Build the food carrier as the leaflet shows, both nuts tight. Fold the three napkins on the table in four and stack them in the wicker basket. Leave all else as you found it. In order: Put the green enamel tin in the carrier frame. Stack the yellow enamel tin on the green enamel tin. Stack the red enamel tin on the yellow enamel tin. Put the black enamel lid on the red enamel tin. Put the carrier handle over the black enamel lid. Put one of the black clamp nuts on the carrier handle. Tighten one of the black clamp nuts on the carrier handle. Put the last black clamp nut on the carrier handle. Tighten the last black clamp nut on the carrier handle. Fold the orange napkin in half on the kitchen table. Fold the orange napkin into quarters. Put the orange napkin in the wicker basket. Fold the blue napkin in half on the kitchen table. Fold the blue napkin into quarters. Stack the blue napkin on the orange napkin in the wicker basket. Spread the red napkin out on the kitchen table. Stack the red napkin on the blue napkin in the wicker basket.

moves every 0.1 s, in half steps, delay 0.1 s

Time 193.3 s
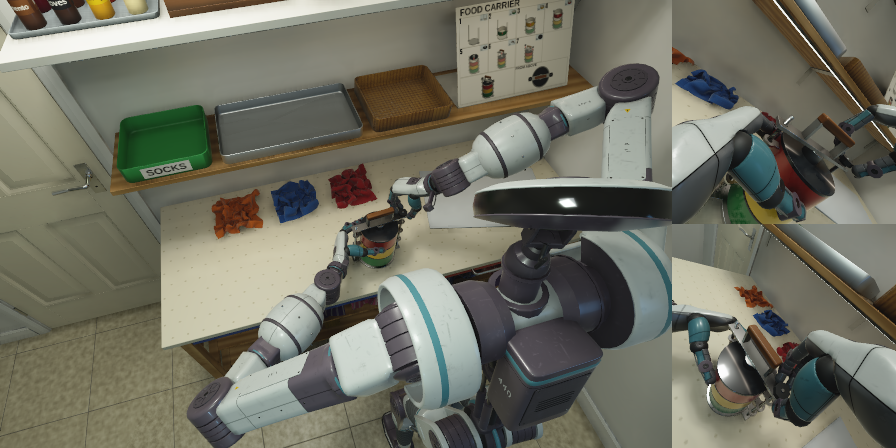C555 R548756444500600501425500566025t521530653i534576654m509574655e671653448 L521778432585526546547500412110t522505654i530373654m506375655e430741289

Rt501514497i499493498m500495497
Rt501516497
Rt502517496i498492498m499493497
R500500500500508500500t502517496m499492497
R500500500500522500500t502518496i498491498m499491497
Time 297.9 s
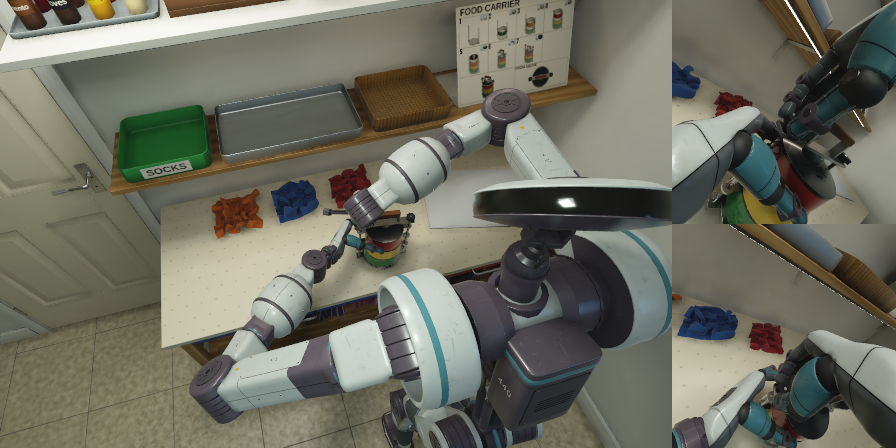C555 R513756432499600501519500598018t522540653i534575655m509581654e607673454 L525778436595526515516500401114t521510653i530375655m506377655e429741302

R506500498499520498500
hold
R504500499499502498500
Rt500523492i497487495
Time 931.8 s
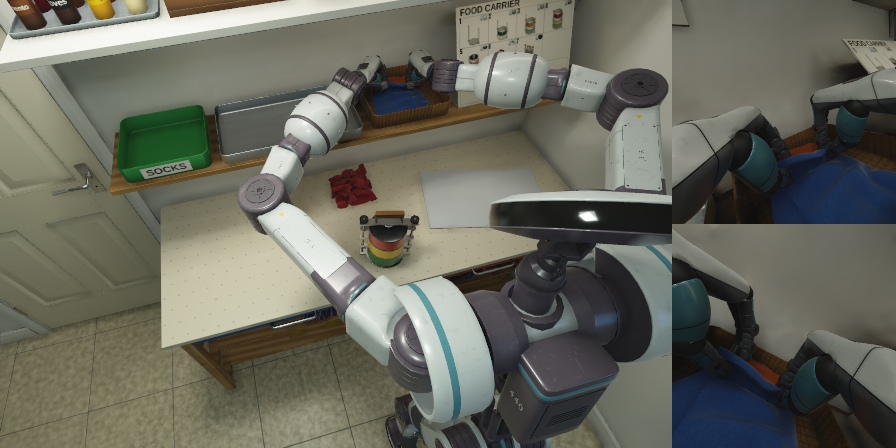C555 R559704544487590543486456589000t517541654i530557653m506563655e671653443 L533702538544581538497544410015t522460653i529425655m506424654e455684393

L499488504t500501500i500498500m500498500
L499482504t500499500
L499478504
L499478504499502504500
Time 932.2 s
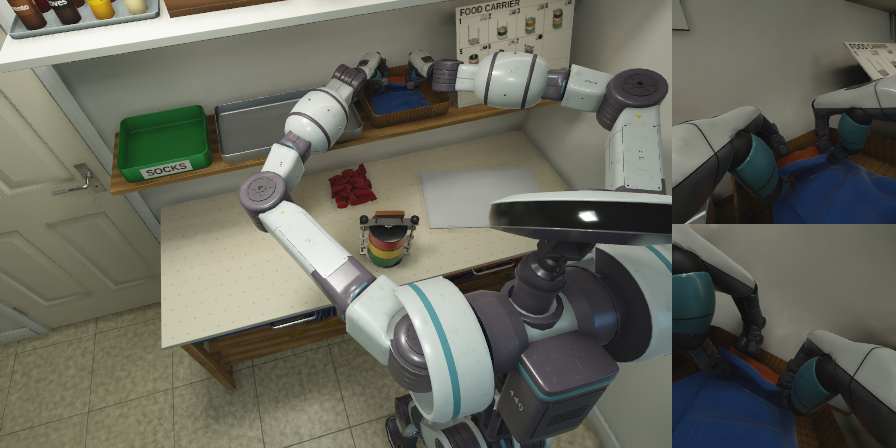C555 R559704544487590543486456589000t517541654i530557653m506563655e671653443 L533700539544581538497544410038t521472653i530413655m506413654e455683394

L503484501498504507500e505476507
Re498496501 L509492495496504512500
L516498490495506517500
L521500486494508519500
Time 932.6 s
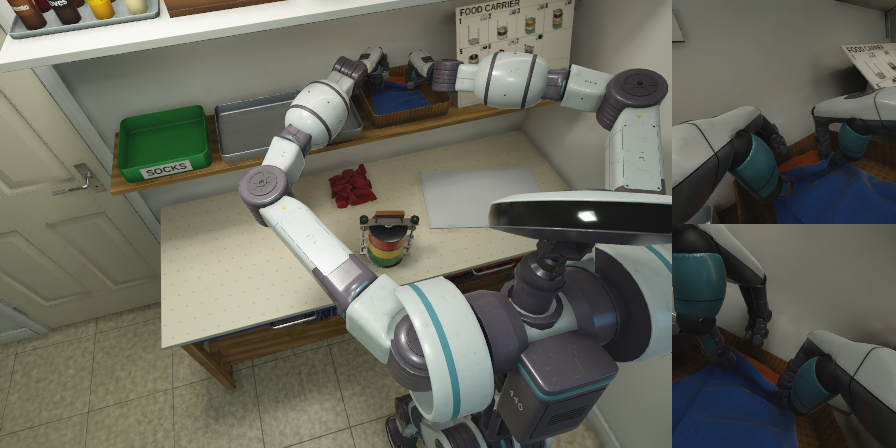C555 R559705544487590542486456589000t517541654i530557653m506563655e671653443 L534696539541584536493542410037t521471653i530413655m506413655e456679395

L522504486494508519500
L519508489495506517500
L516512490497504514500
L508516493497502510500
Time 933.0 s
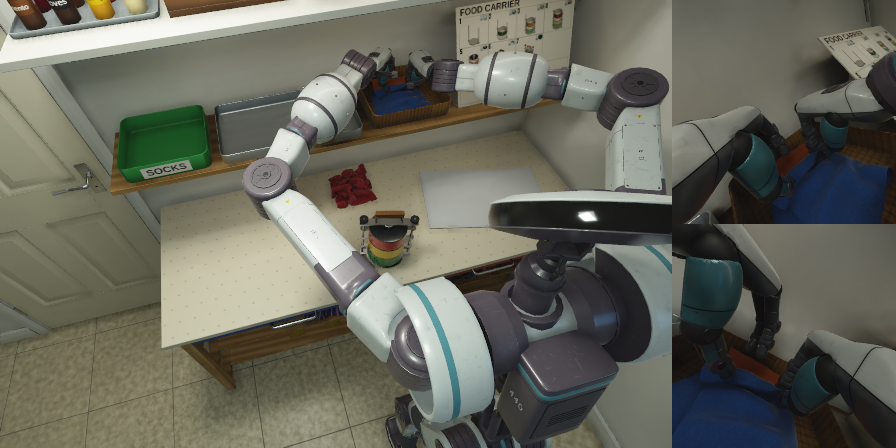C555 R559704544487590543486456589000t517541654i530557653m506563655e671653443 L538697536531590531483538409037t521471653i530413655m506413655e459675397

L505520496
L503524497
L502524499
L500520500
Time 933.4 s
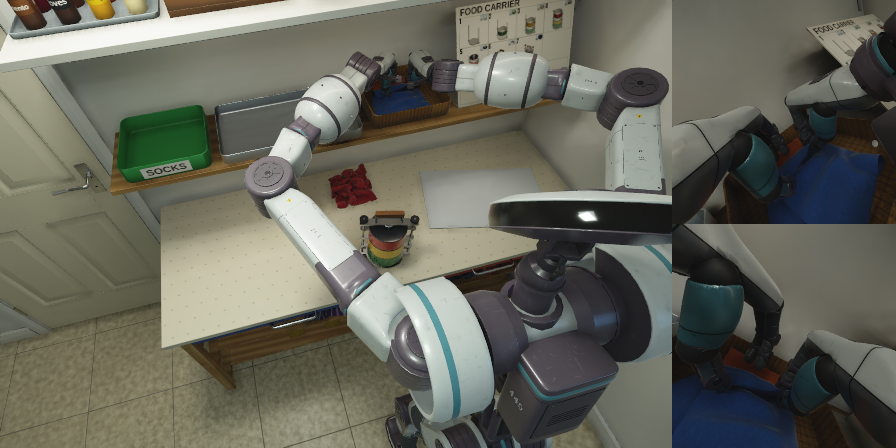C555 R559704544487590543486456589000t517541654i530557653m506563655e671653443 L539702535527591530480536409037t521471653i530413655m506413655e459675398

L500516500
hold
hold
hold
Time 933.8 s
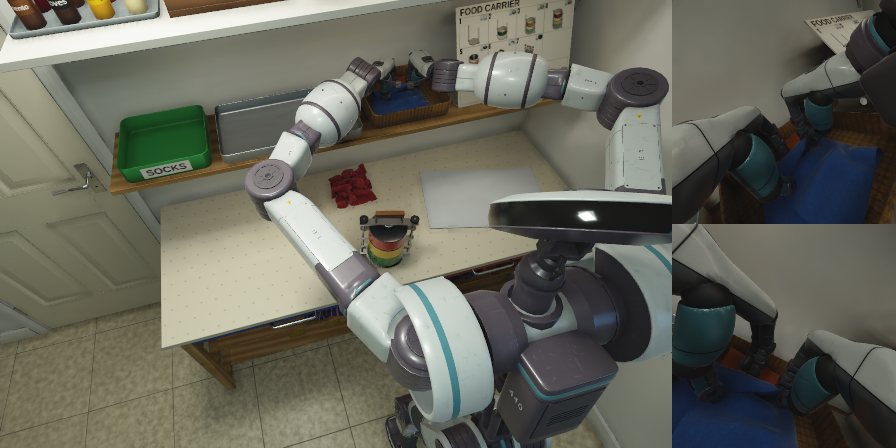C555 R559704544487590543486456589000t517541654i530557653m506563655e671653443 L539705535527591530480536409037t521471653i530413655m506413655e459677398

hold
hold
L500506500502508495500
L499510498504514492500
L496508499502510493500e494510496
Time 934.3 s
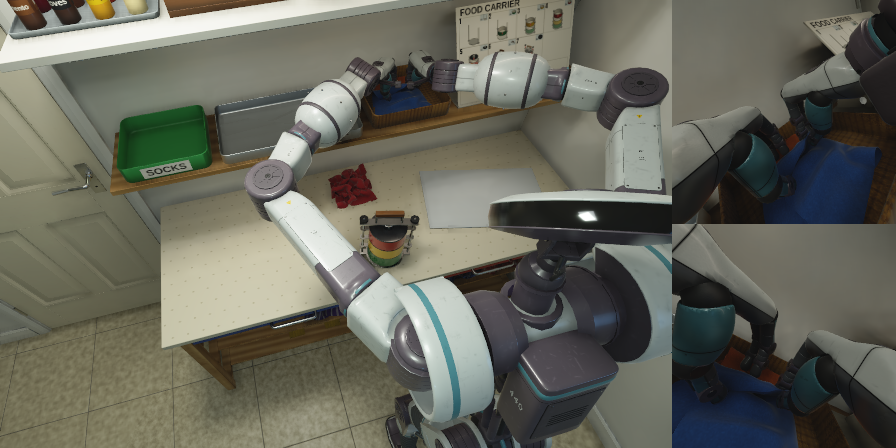C555 R559704544487590543486456589000t517541654i530557653m506563655e671653443 L540705535529591530479536409037t521471653i530413655m506413655e459678397

hold
hold
hold
hold
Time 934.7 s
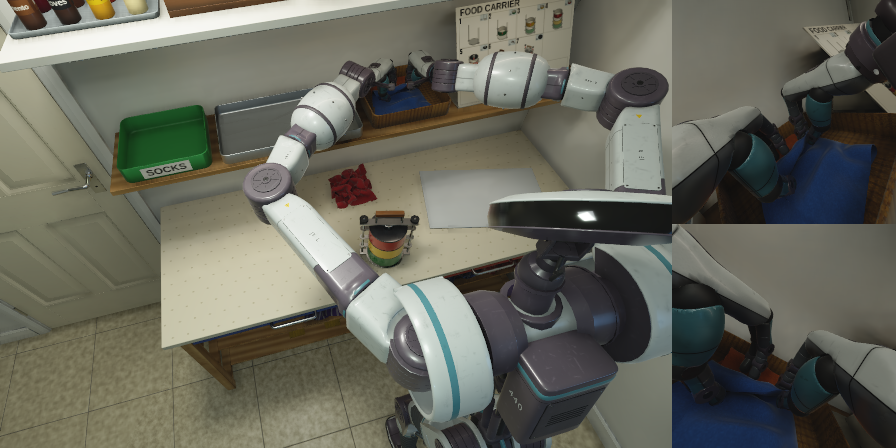C555 R558704544487590543486456589000t517541654i530557653m506563655e671653443 L539706534533590529476538411037t522470653i530413655m506413655e458679397

Lt499502501
hold
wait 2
L499502504t500502500
L496504508
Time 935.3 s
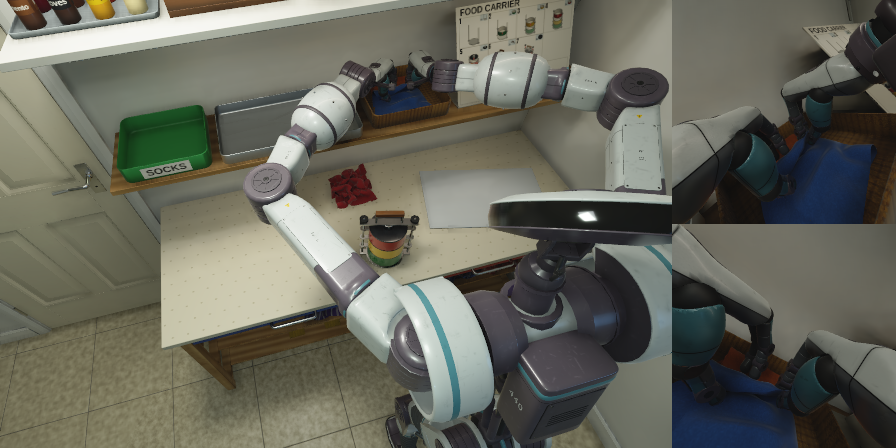C555 R559704544487590543486456589000t517541654i530557653m506563655e671653443 L539706534533590529476538411037t521470654i530413655m506413655e458679397

L493504509
L491502512
L490502514
L490502514t498502500
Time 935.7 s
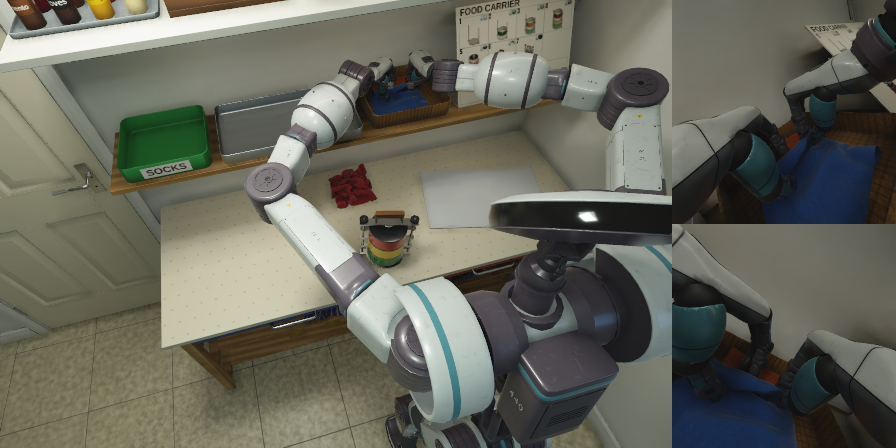C555 R559704544487590543486456589000t517541654i530557653m506563655e671653443 L538706536533590529476538411038t522471654i530413655m506413655e459680398

hold
L497502503
hold
hold
R500500500498500501500 L499498503t497501499
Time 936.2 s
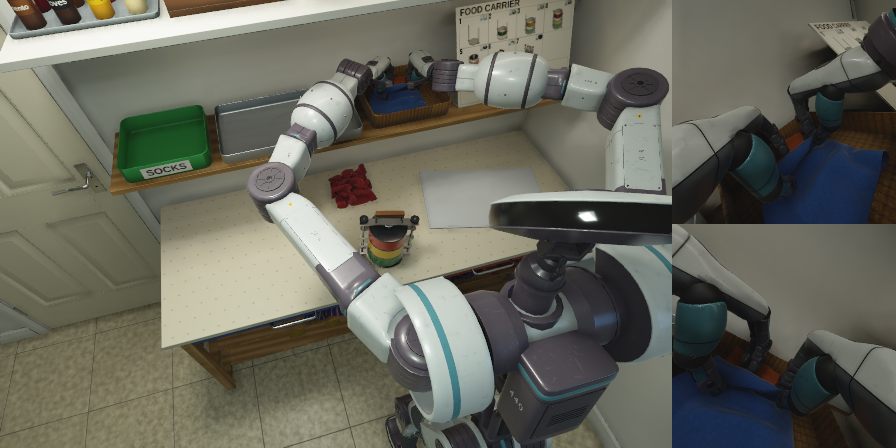C555 R559704544487590543486456589000t517541654i530557653m506563655e671653443 L537706537533590529476538410038t522471653i530413655m506413655e460680398

R500500500496500501500 L499492503
R501500502494498500500 L497490503502500499500
R501500502493498498500 L496494506506500498500t499500500
R500500500491498499500 L492496507508500497500t501499501
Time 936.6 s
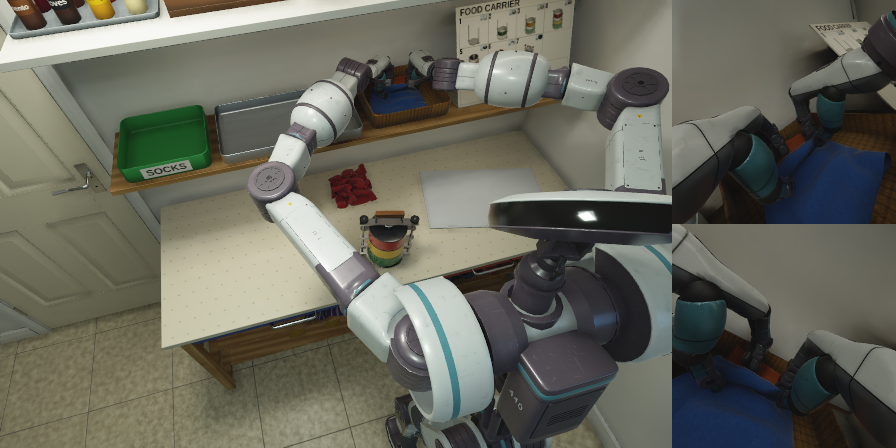C555 R559704543486590541486457589000t517541654i530557653m506563655e671652443 L537705538533590529476538411039t520472653i530413655m506413655e460680398

R497502499491498499500 L491498510509500497500
R500500500491498499500 L491496512511500496500
R501500502492498501500 L491498512511500496500t501499500
R501500502492500501500 L491496512511500496500
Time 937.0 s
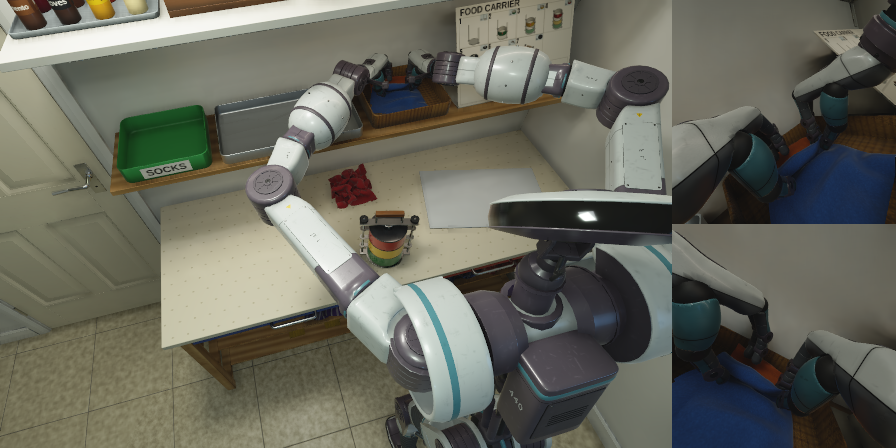C555 R558704543487593534484464592000t517541654i530557653m506563655e670651443 L535704540535587535477544413038t521471654i530413655m506413655e459682397

R500500500491500499500 L491496512511500494500
R500500500493498498500e495486498 L491496512511500494500
R500500500493498498500 L490496512511500496500
R500500500491498499500 L492496513509500497500
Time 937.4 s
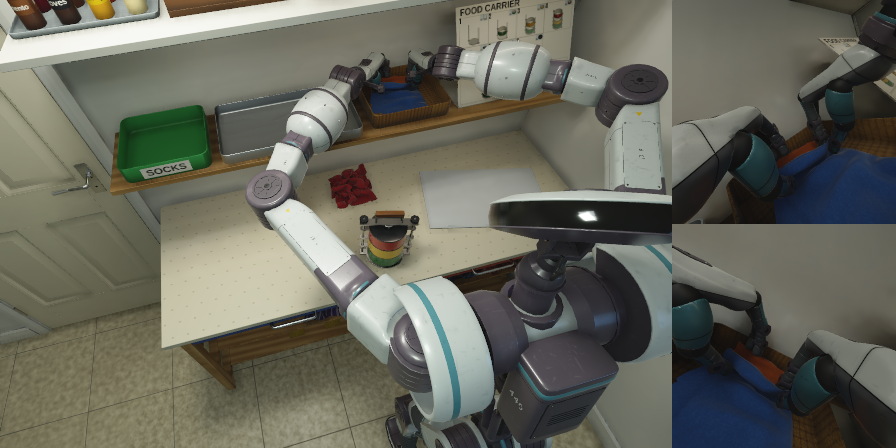C555 R559705543487595529484469594000t517541654i530557653m506563655e669650443 L534703542538583541479551417037t521471653i530413655m506413655e458685397

R500500500491498499500 L494500513509500495500
R501500502494498500500 L495498510508500497500
R501500502496500499500 L496498508506500498500
hold
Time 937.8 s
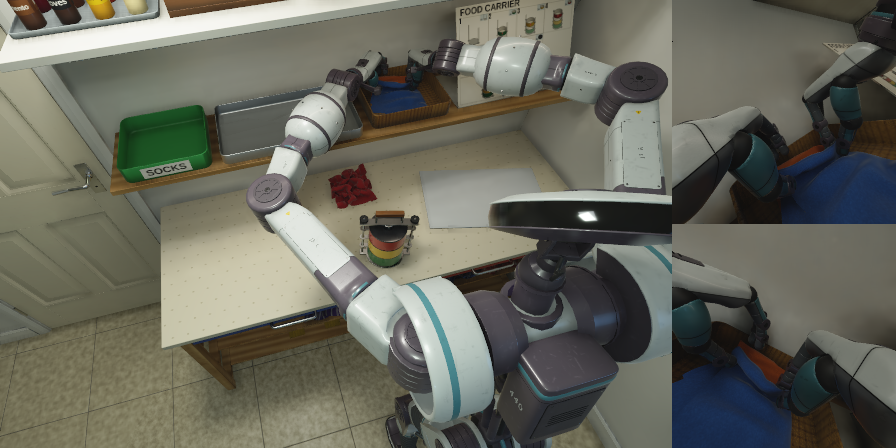C555 R559705543487596523482474595000t517541654i530557653m506563655e668649443 L532702545540579547480557421037t521471653i530413655m506413655e458688396

L500502500
hold
hold
hold
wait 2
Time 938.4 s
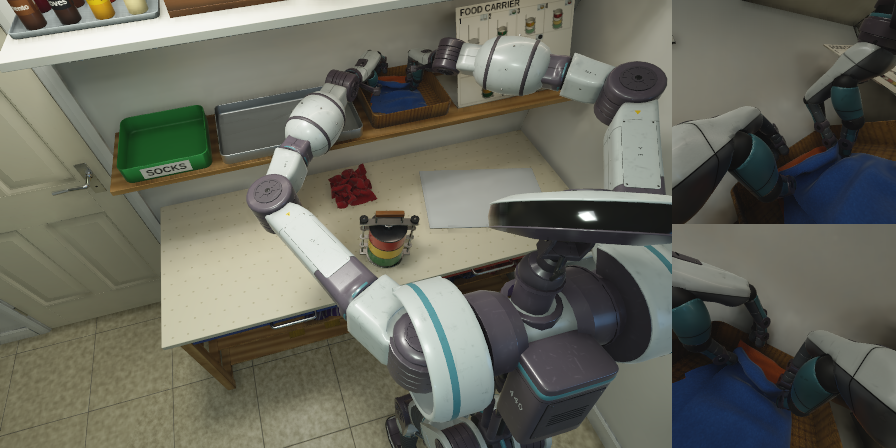C555 R559705543487597522482476595000t517541654i530557653m506563655e668649443 L532701546540578548480559421037t521471653i530413655m506413655e459689396

L499492498500502500500t500502500i500498500m500498500
L500484494498504501500
L500474489496506501500
L503468484494508502500
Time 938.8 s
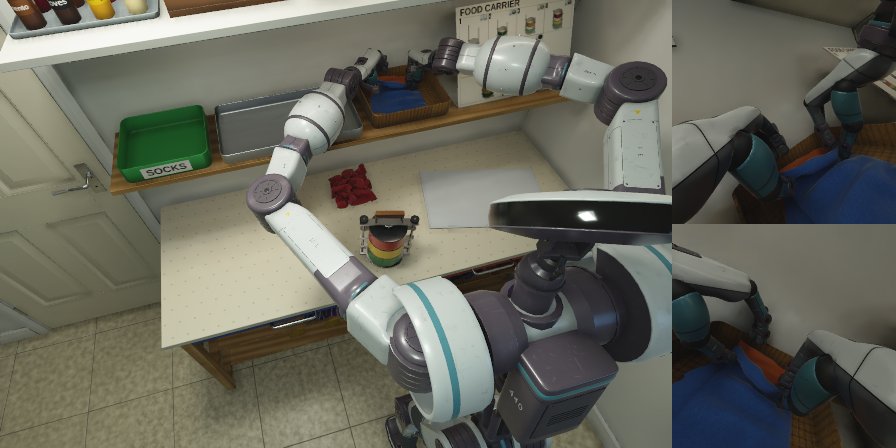C555 R559705543487597522482476595000t517541654i530557653m506563655e668649443 L532700545541578547479558421040t521472653i530412655m506412655e458688396

L503470480492512503500e496482499
L506478475493516505500e497486499
L507486472494518506500e500496500
L510488469493520509500
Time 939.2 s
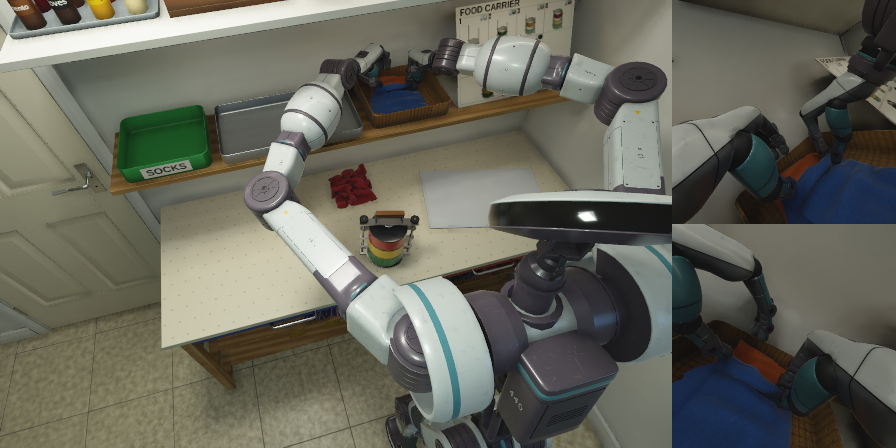C555 R559705543487597522482476595000t517541654i530557653m506563655e668649443 L532695541543581540471554421041t521473653i530411655m506411655e458685396

L511496466493522509500
L511494466495522508500
L511494466495522508500
L511494466495520508500
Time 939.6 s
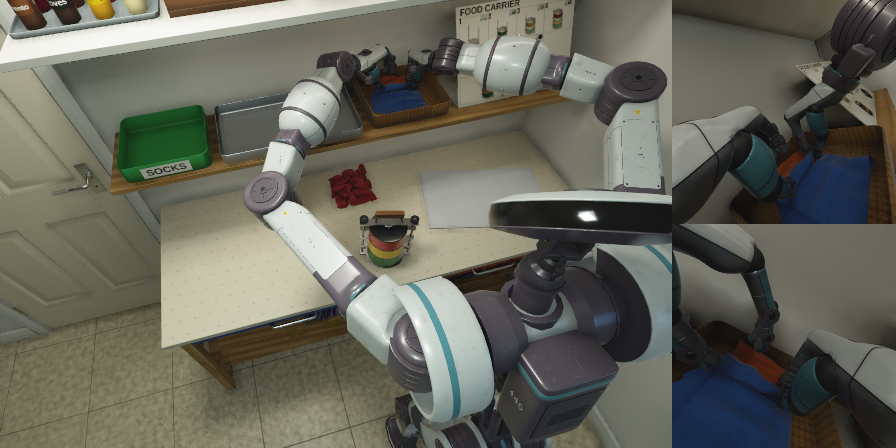C555 R559705543487597522482476595000t517541654i530557653m506563655e668649443 L535693532542586529455548425041t521473653i530411655m506411655e458685396

L513498466493520509500
L513496466493522509500
L514496467493522509500
L513500470493522511500e510486509
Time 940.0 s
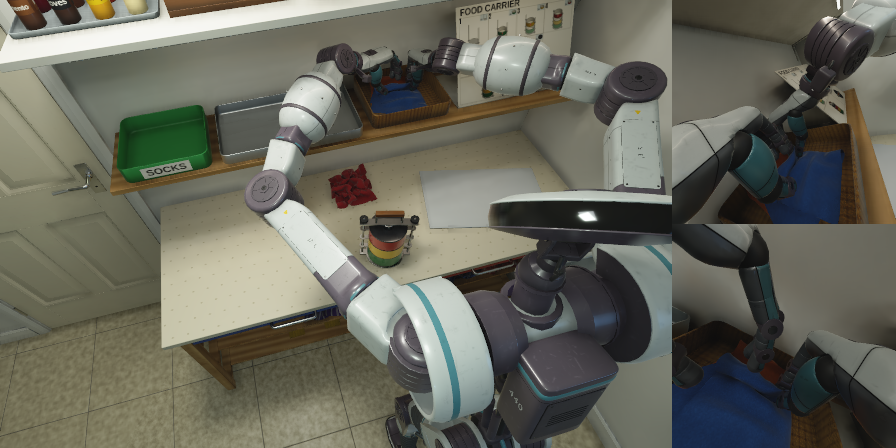C555 R559705543487597522482475595000t517541654i530557653m506563655e668649443 L538692525540589520440542431041t521473653i530411655m506411655e459685397

L515508471493522511500e512486510
L518516472494520513500
L520520478496518512500
L520524480495516510500
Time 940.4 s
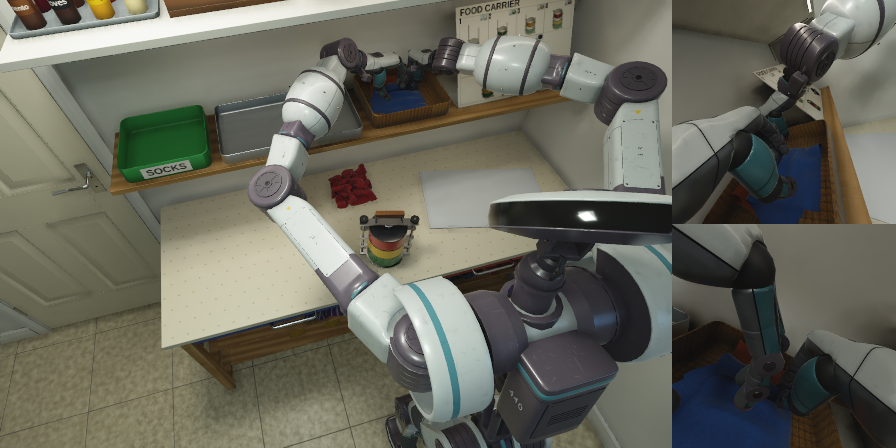C555 R559704543487597523482475595000t517541654i530557653m506563655e668649443 L541694519536593511429535439041t521473653i530411655m506411655e461682399

L519528482495516510500
L518528485495514510500
L516524490496512508500
L510518492498508505500
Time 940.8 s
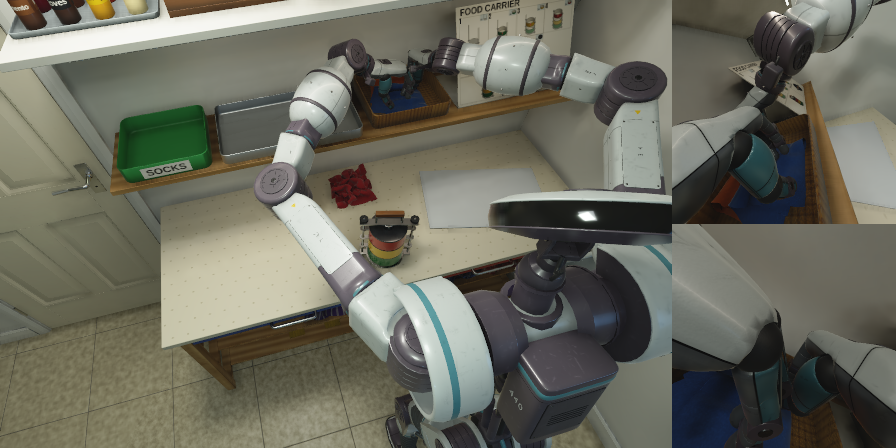C555 R559705543487597522482475595000t517541654i530557653m506563655e668649443 L545700514529596504419527447041t521473653i530411655m506411655e464683401

hold
L501502497498502501500
L500500500
hold
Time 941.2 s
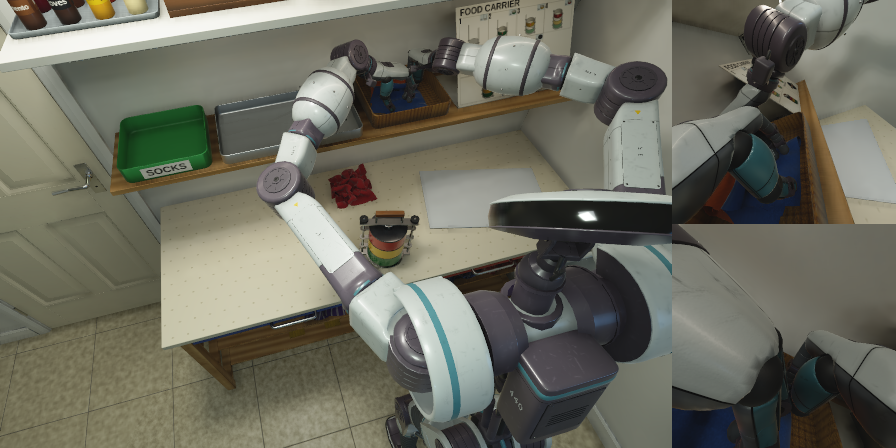C555 R559704543487597522482475595000t517541654i530557653m506563655e668649443 L546702514527596502417525449041t521473653i530411655m506411655e465683402

hold
hold
L500504500
L500508500
L500514500
